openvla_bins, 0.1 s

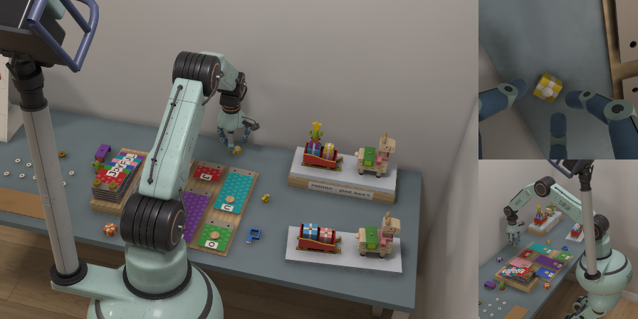R -24 -52 1936, 1 72 69, -89 32 -32, 37, tips 0 -45 147, 15 9 147, -15 9 146. Base. Camera 1354, -1 -72 -70

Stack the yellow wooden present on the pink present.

128 128 128 128 128 128 59 128 128 128 128 128 128 128 128 128 128 128 128
